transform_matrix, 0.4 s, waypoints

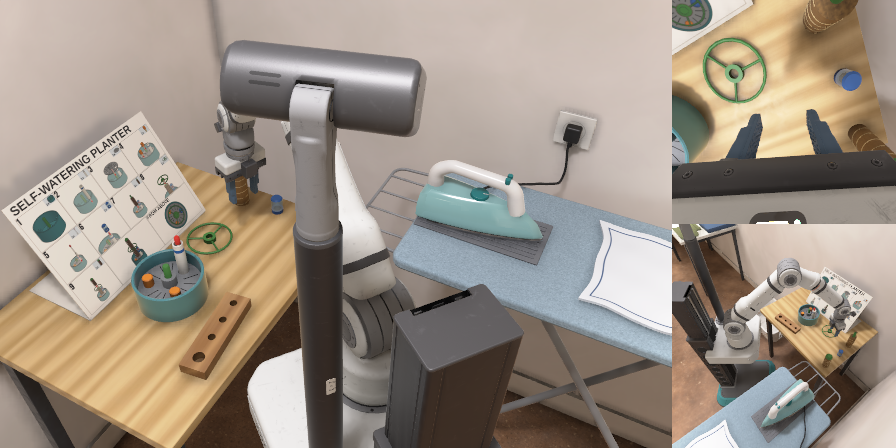R 648 58 132, 3 3 -100, 29 -96 -2, 51. Base. Camera -537 329 1107, 68 -29 -67, -40 -91 -1
matrix: 0.955 0.294 0.035 0.648 0.293 -0.956 0.029 0.058 0.041 -0.017 -0.999 0.132; gripper: 0.051
base: 0.000 0.000 0.000

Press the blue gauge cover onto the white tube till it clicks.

matrix: 0.978 0.209 -0.012 0.700 0.209 -0.978 0.007 -0.035 -0.010 -0.009 -1.000 0.078
